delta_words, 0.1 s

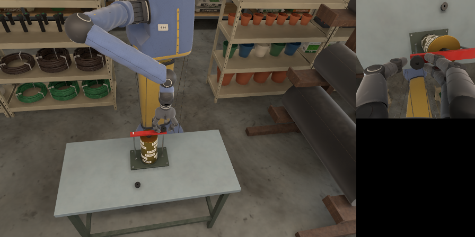R -2 1042 893, -1 100 0, -100 -1 -1, 41, tips 0 -32 177, 15 31 178, -15 31 178. Base. Camera 1345, 5 73 68, 100 -8 0

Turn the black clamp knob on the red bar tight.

R up 1 away 1 ccw 25 close 1t500500500i500501500 B500500500
